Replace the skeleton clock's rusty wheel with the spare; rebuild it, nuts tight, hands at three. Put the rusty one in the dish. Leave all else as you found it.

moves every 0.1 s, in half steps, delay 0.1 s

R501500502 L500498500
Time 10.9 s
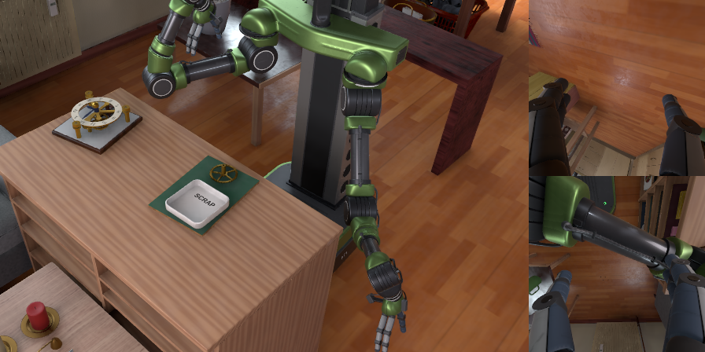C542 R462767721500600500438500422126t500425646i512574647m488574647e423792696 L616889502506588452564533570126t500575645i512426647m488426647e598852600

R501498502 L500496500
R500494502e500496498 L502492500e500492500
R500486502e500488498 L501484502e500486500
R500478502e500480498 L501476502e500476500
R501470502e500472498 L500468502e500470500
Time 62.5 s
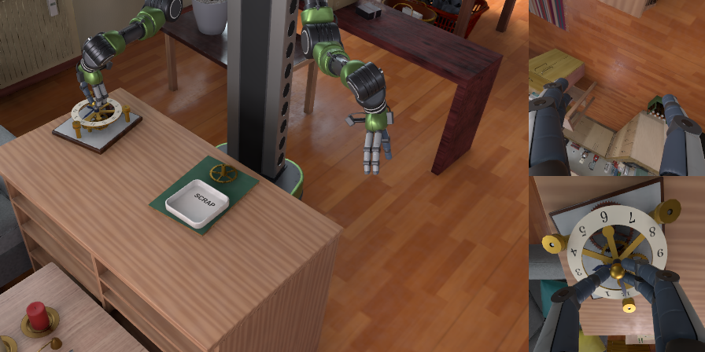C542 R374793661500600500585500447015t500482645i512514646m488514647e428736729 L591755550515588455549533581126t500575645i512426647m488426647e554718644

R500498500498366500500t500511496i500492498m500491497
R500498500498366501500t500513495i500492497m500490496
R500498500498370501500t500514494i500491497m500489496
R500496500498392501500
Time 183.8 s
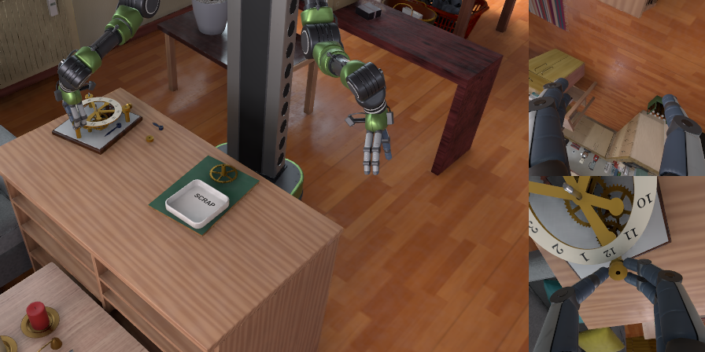C542 R362798639499600500567500425019t500481645i512517647m488517647e413718700 L591755550515588455549533581126t500575645i512426647m488426647e554718644

R500498502500378500500t500509496i500493497m500493497
R500498502500368500500t500511495i500491496m500491496
R500498502498366500500t500509496i500493497m500493497
R500498502498366500500t500511496i500491497m500491497
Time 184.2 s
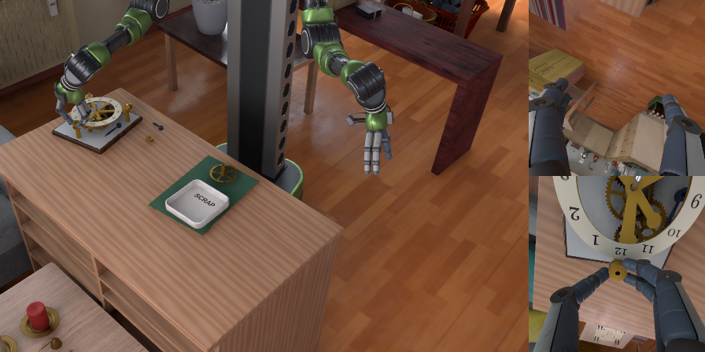C542 R362798639501600501599499487016t500482645i512516646m488515646e418727711 L591755550515588455549533581126t500575645i512426647m488426647e554718644

R500498502498368501500t500515494i500489496m500489496
R500498502498376501500t500516494i500488496m500488496
R498496501495410503500
R498496501496452501500
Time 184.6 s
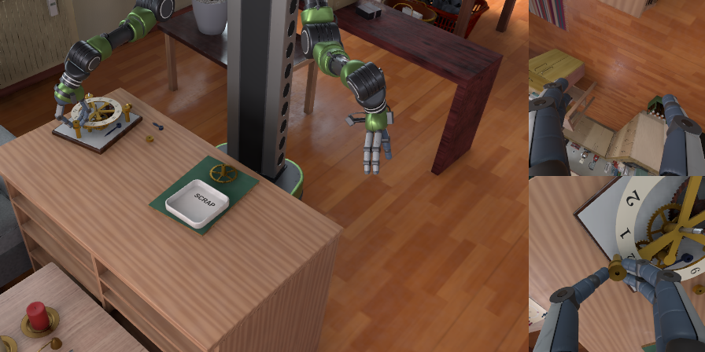C542 R362798639501600501579499561015t500483645i512515646m488514646e421733722 L591754550515588455549533581126t500575645i512426647m488426647e554718644

hold
Rt500514495i500490496m500489496
Rt500513495m500490496
Rt500512496i500491497m500490497
Rt500511496m500491497
Rt500507497i500495498m500494498
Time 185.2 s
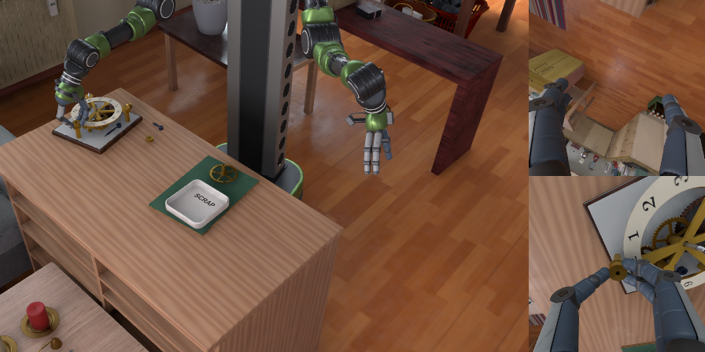C542 R362798639500600500571500571015t500483645i512515646m488515646e421734724 L591755550515588455549533581126t500575645i512426647m488426647e554718644

R500498502500502500500t500501500i500499500m500499500
R500498502500518500500t500499500i500501500m500501500
R499498504500556500500t500498500i500502500m500502500
R499498504500592500500t500497500i500503500m500503500
R499498504500618500500t500495500i500506500m500506500
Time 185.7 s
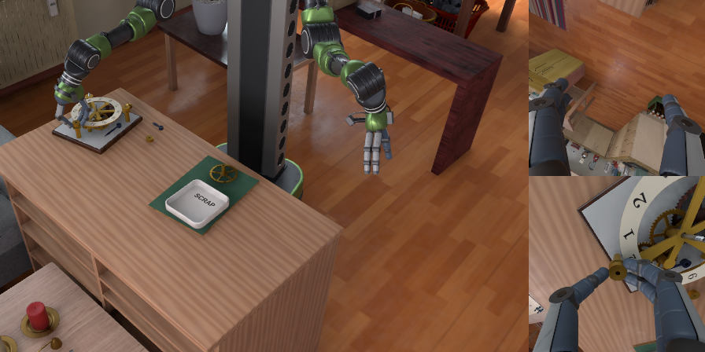C542 R362798639501600500583499555020t500480645i512517646m488517647e421733723 L591754550515588455549533581126t500575645i512426647m488426647e554718644

R499498504500628502500t500494500i500507500m500506500
R500498502501634502500t500495500i500504500
R500498502501634502500t500504500i500495500m500495500
R499498504501634502500t500504500i500495500m500495500
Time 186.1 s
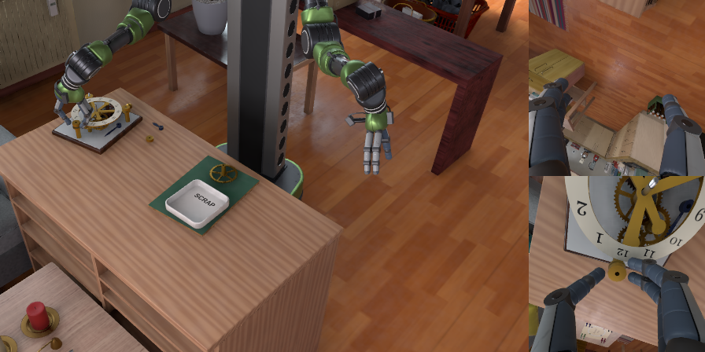C542 R362798639501600500598499480031t500474645i512523647m488523647e419729714 L591755550515588455549533581126t500575645i512426647m488426647e554718644

R499498504500622502500t500504500i500495500m500494500
R499496504500582500500t500504500i500496500
R499496504500528500500t500504500
R499498504500460498500t500502499i500498499m500497499
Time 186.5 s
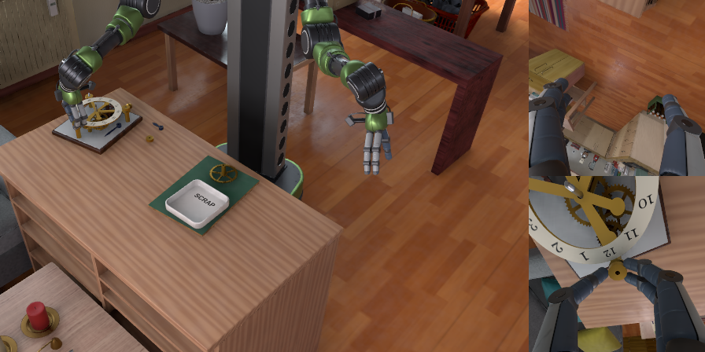C542 R362798639499600499567500426021t500480645i512518647m488517647e413719701 L591755550515588455549533581126t500575645i512426647m488426647e554718644

R500498502500406498500t500506498i500494498m500493498
R500498502500376500500t500510496i500491496m500491496
R500498502500368500500t500510496i500491497m500491497
R500498502500366502500t500512495i500491496m500491496
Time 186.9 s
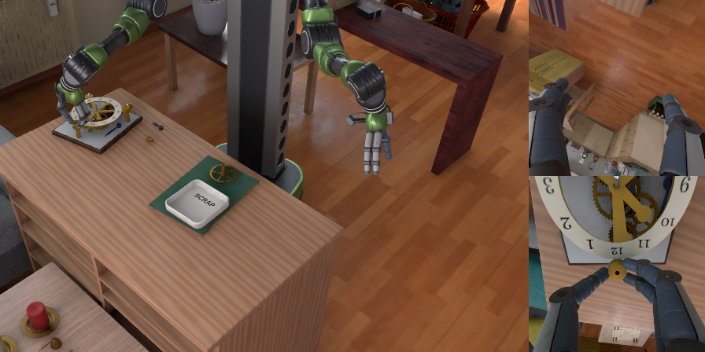C542 R362798639501600500595499470016t500482644i512515646m488515646e417725708 L591755550515588455549533581126t500575645i512426647m488426647e554718644

R500498502498366501500t500513494i500490496m500490496
R500498502498370501500t500514494m500489496
R500496502498380501500t500511496i500492497m500492497
R498496501498416501500t500504499i500497499m500497499
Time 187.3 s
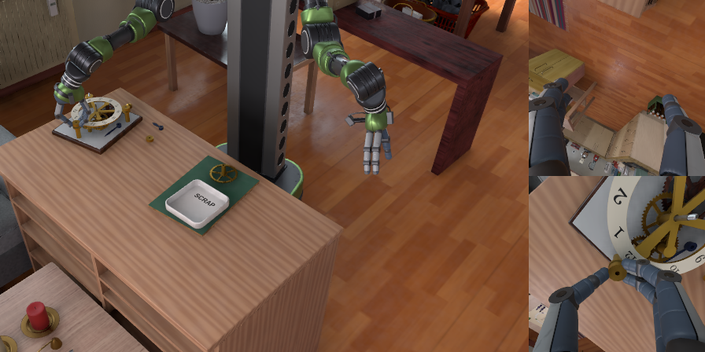C542 R362798639501600501587499549015t500482644i512515646m488514646e421732720 L591755550515588455549533581126t500575645i512426647m488426647e554718644

R498496501498462501500t500499500i500501500m500501500
R498496501498526500500t500498500i500502500m500502500
R499498504498578500500t500497500i500503500m500503500
R499498504498612500500t500496500i500504500m500503500
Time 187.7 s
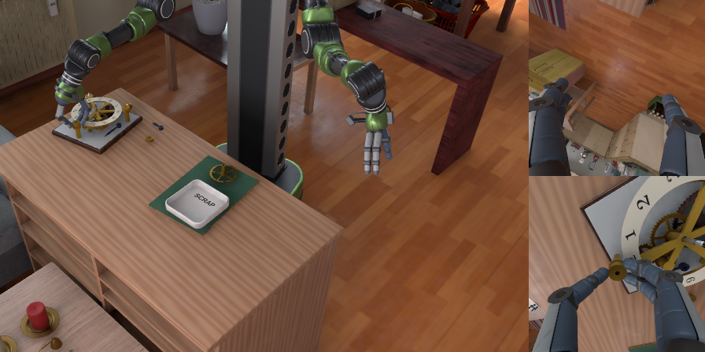C542 R362798639500600501579500561019t500480644i512517646m488517646e421733723 L591754550515588455549533581126t500575645i512426647m488426647e554718644

R499500504500626500500m500503500
R498498501500632502500
R498498501500634502500t500499501i500500501m500499500
R500496502500634502500t500502501i500497500m500496500
